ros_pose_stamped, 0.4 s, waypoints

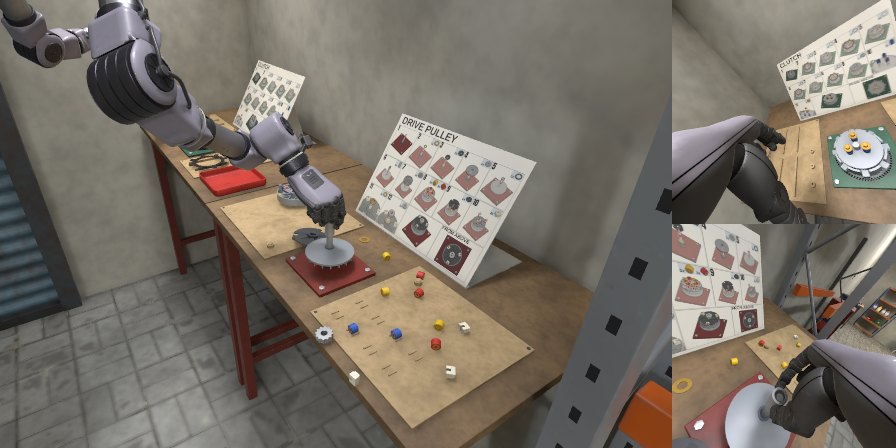R 172 -540 117, 14 -4 -99, -17 -98 1, 8, tips 15 30 124, 22 61 125, 5 45 62, -12 43 56, -28 40 51. L 592 424 260, 0 0 -100, -100 0 0, 96, tips 15 12 123, 26 -105 124, 5 -106 125, -16 -106 122, -40 -102 103. Base. Camera -552 -935 594, 77 40 -50, 46 -89 0
right_pose: {position: {x: 0.1720, y: -0.5396, z: 0.1170}, orientation: {x: 0.994, y: -0.087, z: 0.071, w: 0.013}}
right_gripper: {position: 0.0077}
right_thumb: {thumb_x: 0.0151, thumb_y: 0.0303, thumb_z: 0.1239}
right_index: {index_x: 0.0217, index_y: 0.0615, index_z: 0.1254}
right_middle: {middle_x: 0.0050, middle_y: 0.0446, middle_z: 0.0625}
right_ring: {ring_x: -0.0118, ring_y: 0.0429, ring_z: 0.0561}
right_little: {little_x: -0.0277, little_y: 0.0400, little_z: 0.0509}
left_pose: {position: {x: 0.5925, y: 0.4245, z: 0.2600}, orientation: {x: -0.707, y: 0.707, z: 0.000, w: 0.000}}
left_gripper: {position: 0.0960}
left_thumb: {thumb_x: 0.0150, thumb_y: 0.0120, thumb_z: 0.1231}
left_index: {index_x: 0.0259, index_y: -0.1054, index_z: 0.1244}
left_middle: {middle_x: 0.0050, middle_y: -0.1062, middle_z: 0.1253}
left_ring: {ring_x: -0.0161, ring_y: -0.1063, ring_z: 0.1217}
left_little: {little_x: -0.0397, little_y: -0.1020, little_z: 0.1032}
base: {forward: 0.0000, left: 0.0000, turn_left: 0.000}

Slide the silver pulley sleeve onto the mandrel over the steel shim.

right_pose: {position: {x: 0.1717, y: -0.5393, z: 0.0850}, orientation: {x: 0.994, y: -0.087, z: 0.071, w: 0.013}}
right_gripper: {position: 0.0000}
right_thumb: {thumb_x: 0.0160, thumb_y: 0.0358, thumb_z: 0.1224}
right_index: {index_x: 0.0212, index_y: 0.0555, index_z: 0.1234}
right_ring: {ring_x: -0.0116, ring_y: 0.0422, ring_z: 0.0558}
right_little: {little_x: -0.0275, little_y: 0.0401, little_z: 0.0509}
left_pose: {position: {x: 0.5925, y: 0.4246, z: 0.2600}, orientation: {x: -0.707, y: 0.707, z: 0.000, w: 0.000}}
